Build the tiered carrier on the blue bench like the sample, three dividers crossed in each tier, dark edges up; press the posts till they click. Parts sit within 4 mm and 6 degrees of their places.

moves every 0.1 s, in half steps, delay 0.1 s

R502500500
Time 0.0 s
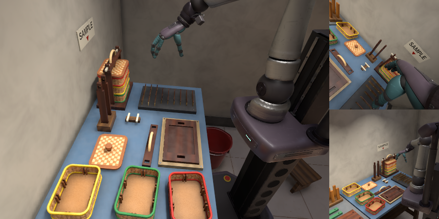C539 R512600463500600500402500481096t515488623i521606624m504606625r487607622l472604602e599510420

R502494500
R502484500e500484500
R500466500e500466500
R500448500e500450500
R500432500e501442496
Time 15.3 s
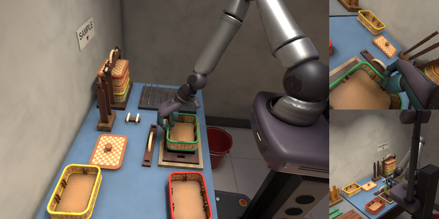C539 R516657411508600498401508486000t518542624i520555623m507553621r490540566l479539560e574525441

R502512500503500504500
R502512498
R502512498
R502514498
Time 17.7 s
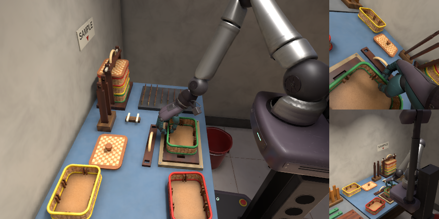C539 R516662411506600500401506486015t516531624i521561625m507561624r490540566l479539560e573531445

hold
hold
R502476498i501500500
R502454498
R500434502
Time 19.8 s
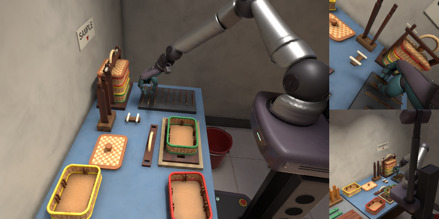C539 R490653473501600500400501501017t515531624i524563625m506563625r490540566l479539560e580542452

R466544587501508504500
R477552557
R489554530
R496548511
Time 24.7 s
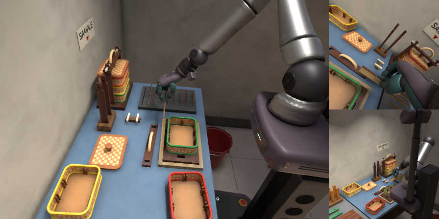C539 R515641436498600498400498504000t515540624i522555624m505554624r490540566l479539560e596519443

R578484375498498500500
R574492378498498500500
R568502389498498500500
R554520414e496516511
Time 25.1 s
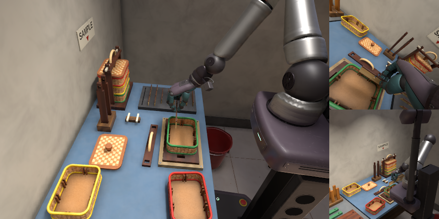C539 R525639419498600497400498503000t515540624i522555624m505554624r490540566l479539560e599515439

R538536439498498500500
R522542466
R511538482
R505526493
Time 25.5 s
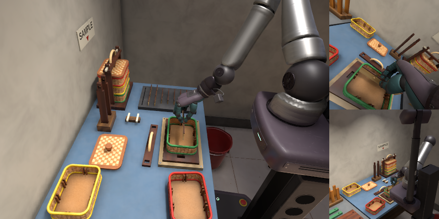C539 R531645409498600496400498502000t515540624i522555624m505554624r490540566l479539560e597520443

hold
hold
hold
hold
hold
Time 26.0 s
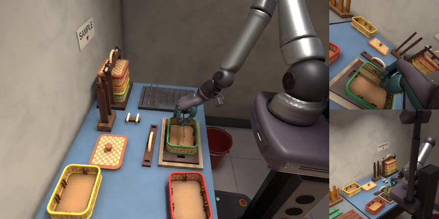C539 R531647409498600496400498502000t515540624i522555624m505554624r490540566l479539560e596522445

hold
R500500500
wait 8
R502508500500500502500
R502520502501502504500
R504536501
R502548500
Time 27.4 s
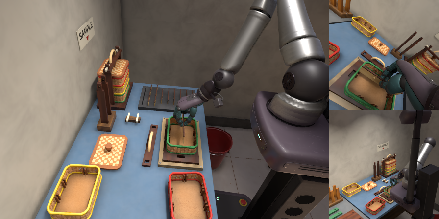C539 R531648409497600496400497502000t515540624i522555624m505554624r490540566l479539560e596524446

R502556500500500502500
R502558498
R502552498
R502542498
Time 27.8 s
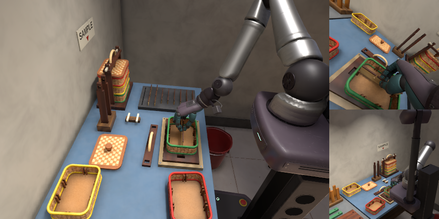C539 R531656409496600496400496503000t515540624i522555624m505554624r490540566l479539560e595534451

R502526498
hold
hold
hold
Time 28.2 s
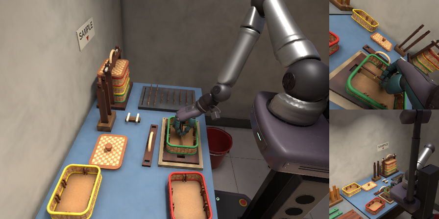C539 R531661409496600496400496503000t515540624i522555624m505554624r490540566l479539560e593540453

Rt500509497i500496499m500497499
Rt500503499i500499500m500499500
Rt500499500i500501500m500501500
Rt500497500i500503500m500503500
Rt500497500
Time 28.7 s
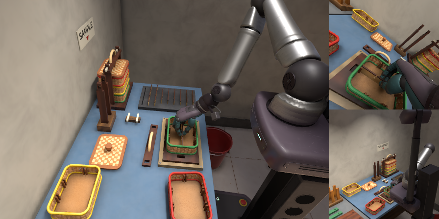C539 R531662409496600496400496503002t515539624i522556625m504556624r490540566l479539560e593540453

Rm500502500
Rt500497500
Rt500497500i501501500m501502501
Ri501502500
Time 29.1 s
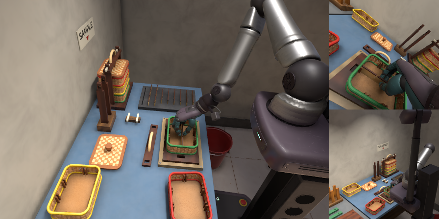C539 R531662409496600496400496503008t515535624i522558625m504558624r490540566l479539560e593540453

Ri501502500m501502501
hold
Rt500499500m501501500
hold
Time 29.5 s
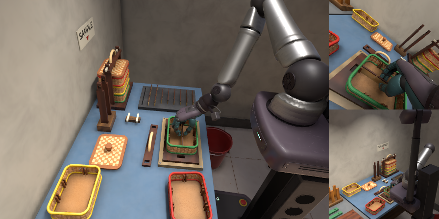C539 R531662409496600496400496503011t515534624i523560625m506560625r490540566l479539560e593540453

hold
hold
R500474500i501502500
R500448502t500504499i500499500m500498499r500500499l500500499
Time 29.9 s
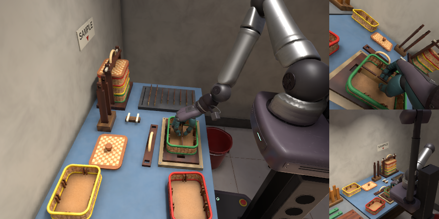C539 R531662409496600496400496503012t515533624i523560625m506560625r490540566l479539560e593540453

R500426514t500499500i500501500m500501500l500499500e535418466
R504422534t500503500i500499500m500499500l500500499
R506434570500500498500t501506498i500497499m500497499r500500497l500500498
R506454605502502498500t501510497i500496499m500495498
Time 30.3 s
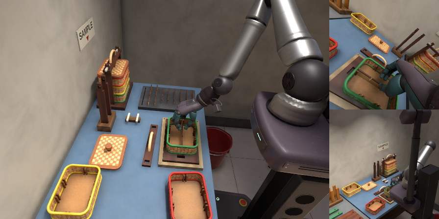C539 R531651412496600496400496503010t515535624i523561625m506560625r490540565l479539559e600527448

R507476633t500497501i500502501m500501501r500500501l500500501
R507494645502502498500t500498501i500502501m500501501
R508506651t499493502m500503502
R508512651502502498500
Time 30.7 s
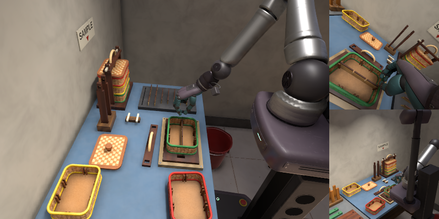C539 R532647432497600497400497503007t516537623i523560625m506559625r490540565l479539559e613526447

R510516653
R510516651504502497500
R508516651
R508518651504502497500
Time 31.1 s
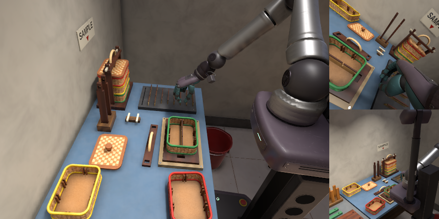C539 R533650456498600498400498504011t515534624i523560625m506560626r490540566l479539559e621535450

R507522649
R507526645502502498500e498568525
R507538625502502498500
R505548599
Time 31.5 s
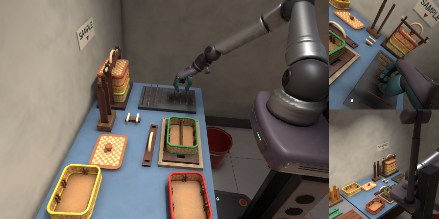C539 R534653477499600498400499505012t515534624i523560625m506560626r490540566l479539559e623543453

R502558560
R501562532
R502554512
R502544502
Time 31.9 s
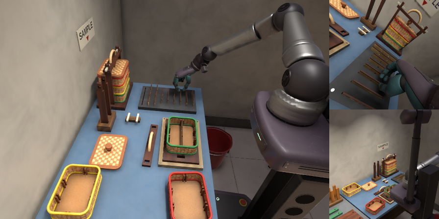C539 R535661490500600499400500505012t515534624i523560625m506560626r490540566l479539559e620554456

R502526498
R500514498
R500504498502500500500m500501500
hold
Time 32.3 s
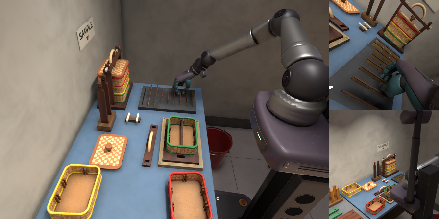C539 R535667491500600499400500505011t515534624i523560625m506559625r490540566l479539559e620558457

hold
Rm500503500
Rt500503501i499498500m499500501
Rt500504500m499496499
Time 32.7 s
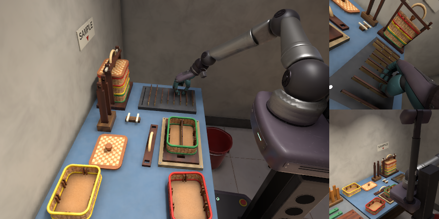C539 R535667491500600500400500505011t515533624i523560625m506558624r490540566l479539559e620558457

R500500498t501506500i499497500
Rt501508498i499497499m499495497
Ri499496499m499495498
Rt501509497i499496499m499495498
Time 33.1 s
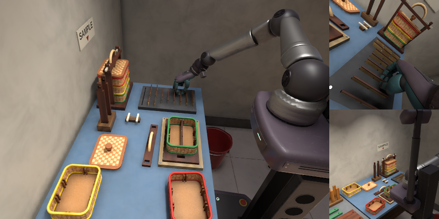C539 R535667491500600500400500505001t515539624i522556625m505555624r490540566l479539559e620558457

Rt501510496
Ri499496499
Rt501510497i499495498
Rt501509497
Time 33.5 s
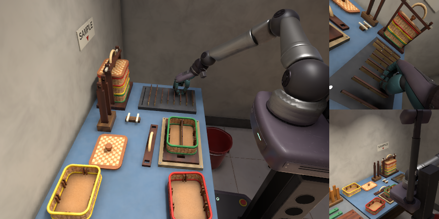C539 R535667491500600500400500505000t515540624i521555625m504555624r490540566l479539559e620558457

Rt501508498i500495498
hold
hold
R500478498
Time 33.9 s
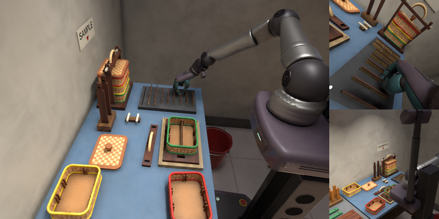C539 R535667491500600500400500505000t515539624i521555624m504554624r490540566l479539559e620558457

R500454498
R499428492500492500500
R499414482500480500500
R497416460498468500500
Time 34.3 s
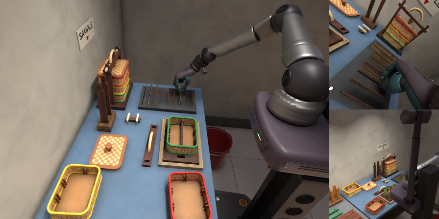C539 R535660490500600500400500504000t515539624i521555624m504554624r490540566l479539559e620554456

R493424438498458500500
R492440418498452500500
R490452404498448500500
R488462396498446500500
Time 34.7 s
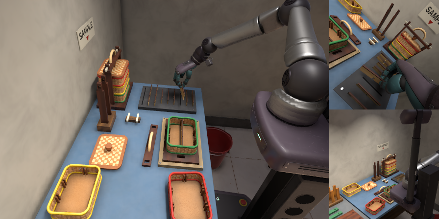C539 R534649481500600499402500481000t515539624i521555624m504554624r490540566l479539559e622547454

R488470395498446500500
R488474393498448498500
R487478391498448498500
R487480391498448498500
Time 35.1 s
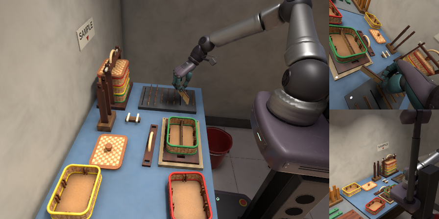C539 R532644464501600499411500454000t515539624i521555624m504554624r490540566l479539559e622544453

R489480390498446498500e476492502
R489480390498448500500e474494502
R487480391500448500500e468494503
R487482391500448500500
